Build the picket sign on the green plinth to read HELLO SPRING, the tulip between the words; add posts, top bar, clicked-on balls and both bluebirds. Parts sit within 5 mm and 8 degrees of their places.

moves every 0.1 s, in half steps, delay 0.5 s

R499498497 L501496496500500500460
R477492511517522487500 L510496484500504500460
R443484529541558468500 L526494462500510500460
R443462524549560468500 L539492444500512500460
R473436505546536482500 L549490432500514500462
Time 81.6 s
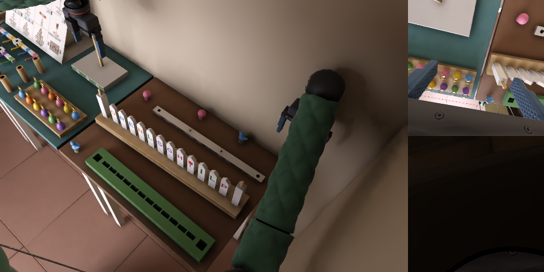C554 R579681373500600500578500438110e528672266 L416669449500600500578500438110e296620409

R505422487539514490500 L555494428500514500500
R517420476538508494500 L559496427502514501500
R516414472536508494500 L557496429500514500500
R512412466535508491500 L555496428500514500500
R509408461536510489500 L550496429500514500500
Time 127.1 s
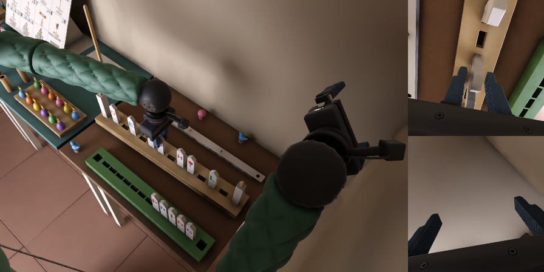C554 R575605335560532574547561436110e498693242 L477708385500600500442500418028e355640415

L499470497
L496440492502500501500
L485430469
L474440440
L480462417500502500500
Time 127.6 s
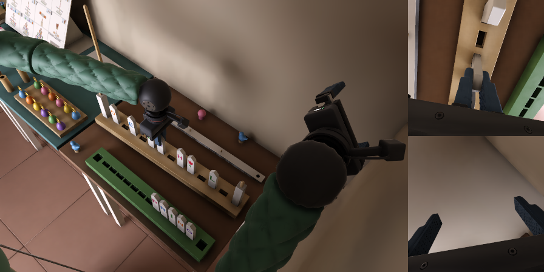C554 R575605335560532574547561436110e498693242 L476708385500600499442499418011e354640415

L498484404500504500500e534516488
L513498396500504500500
L520502399500504500500
L505510400499504502500
L487514404500504500500
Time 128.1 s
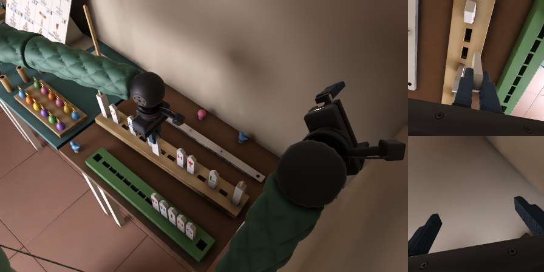C554 R575605335560532574547561436110e498693242 L473694377500600500442500418011e353637417

L476518424
L476518443498502499500
L483512471
hold
hold
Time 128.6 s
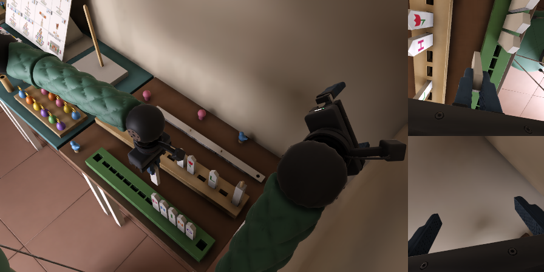C554 R575606335560532574547561436110e498693242 L474696348500600500439500421011e365646410

hold
hold
hold
hold
hold
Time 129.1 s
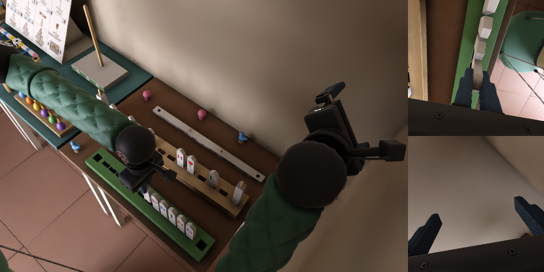C554 R575605335560532574547561436110e498693242 L471699340500600499438500421011e365650407

hold
L497518501
L495536502501502498500
L496542501
L498534499500500500517
L499520497
hold
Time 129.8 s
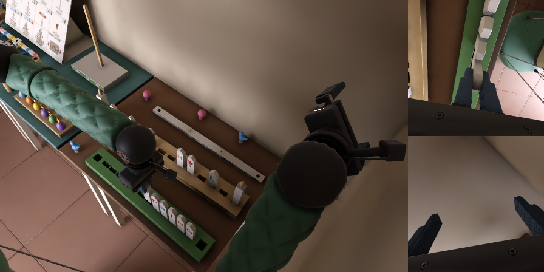C554 R575605335560532574547561436110e498693242 L471699340500600500438500421011e365650407

L498498499
hold
hold
L498462499
L502428501
